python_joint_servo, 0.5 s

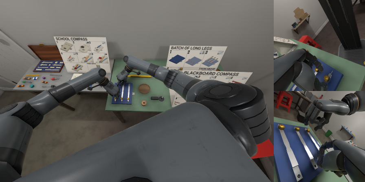R joints 39 27 -41 62 91 -69 -82, 564 -88 21, -2 14 -99, -14 98 14, 0, tips 35 77 94, 30 110 120, 6 40 65, -13 38 59. L joints 56 33 -74 84 103 -72 -88, 452 9 57, 0 0 -100, 77 64 0, 17, tips 17 -22 124, 25 -67 125, 6 -44 75, -13 -40 66. Torso joints 740. Base. Head -24 61. Camera 109 -26 697, 44 -19 -88, -40 -92 0
right.servo_j([0.681, 0.471, -0.716, 1.085, 1.596, -1.209, -1.433])
right.gripper.move(0.000)
right.move_thumb(0.035, 0.077, 0.094)
right.move_index(0.030, 0.110, 0.120)
right.move_middle(0.006, 0.040, 0.065)
right.move_ring(-0.013, 0.038, 0.059)
left.servo_j([0.980, 0.567, -1.292, 1.468, 1.795, -1.249, -1.536])
left.gripper.move(0.017)
left.move_thumb(0.017, -0.022, 0.124)
left.move_index(0.025, -0.067, 0.125)
left.move_middle(0.006, -0.044, 0.075)
left.move_ring(-0.013, -0.040, 0.066)
torso.move(0.740)
base.move(0.000, 0.000, 0.000)
head.move(-0.413, 1.073)

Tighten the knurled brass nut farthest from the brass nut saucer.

right.servo_j([0.681, 0.470, -0.721, 1.084, 1.589, -1.206, -1.429])
right.move_index(0.031, 0.107, 0.122)
left.servo_j([0.962, 0.596, -1.284, 1.503, 1.782, -1.200, -1.465])
left.gripper.move(0.010)
left.move_thumb(0.017, -0.028, 0.123)
left.move_index(0.025, -0.065, 0.125)
left.move_middle(0.006, -0.043, 0.075)
